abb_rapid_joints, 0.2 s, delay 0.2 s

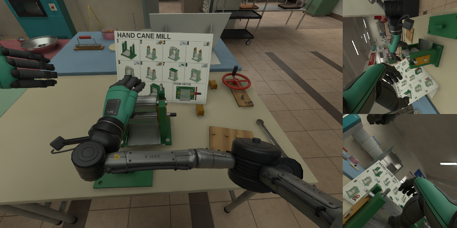R joints 58 0 -83 103 -40 -108 67, 478 94 997, 74 -26 -62, 64 -1 77, 69, tips 16 4 124, 21 88 125, 4 87 125, -12 89 122, -27 88 109. L joints 22 38 26 119 91 -94 -96, 468 303 1082, 80 -16 -57, 19 98 0, 47, tips 15 -16 125, 21 -78 125, 4 -78 125, -12 -78 122, -28 -80 109. Torso joints 244. Base. Head -3 40. Camera 138 -4 1295, 68 -4 -73, -5 -100 1
T_ROB_R: MoveAbsJ [58.0,0.2,-83.0,103.4,-40.1,-108.3,66.9], vmax, fine, tool0;
T_ROB_R: g_MoveTo 69.0;
T_ROB_R: Set_thumb [15.8,3.7,124.1];
T_ROB_R: Set_index [20.6,87.9,125.3];
T_ROB_R: Set_middle [4.2,87.5,124.8];
T_ROB_R: Set_ring [-12.3,88.6,122.0];
T_ROB_R: Set_little [-27.3,88.5,109.4];
T_ROB_L: MoveAbsJ [22.4,37.9,26.5,119.2,90.9,-93.7,-96.0], vmax, fine, tool0;
T_ROB_L: g_MoveTo 46.6;
T_ROB_L: Set_thumb [15.5,-16.1,124.6];
T_ROB_L: Set_index [21.2,-77.5,125.3];
T_ROB_L: Set_middle [3.7,-77.7,125.1];
T_ROB_L: Set_ring [-12.3,-78.3,121.6];
T_ROB_L: Set_little [-27.7,-79.9,109.2];
Set_torso [243.7];
Set_base [0.0,0.0,0.0];
Set_head [-2.9,40.1];

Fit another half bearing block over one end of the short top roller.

T_ROB_R: MoveAbsJ [56.1,-1.0,-81.3,104.5,-42.9,-108.2,63.6], vmax, fine, tool0;
T_ROB_R: g_MoveTo 66.9;
T_ROB_R: Set_thumb [15.2,5.8,124.1];
T_ROB_R: Set_index [20.6,88.1,125.1];
T_ROB_R: Set_ring [-12.4,89.2,122.1];
T_ROB_R: Set_little [-27.7,89.7,109.3];
T_ROB_L: MoveAbsJ [22.2,37.9,26.5,119.2,90.8,-93.6,-96.1], vmax, fine, tool0;
T_ROB_L: g_MoveTo 46.7;
T_ROB_L: Set_thumb [15.4,-16.0,124.6];
T_ROB_L: Set_index [21.2,-77.5,124.9];
T_ROB_L: Set_middle [3.7,-77.6,125.0];
T_ROB_L: Set_ring [-12.3,-78.4,121.5];
T_ROB_L: Set_little [-27.5,-79.5,108.7];
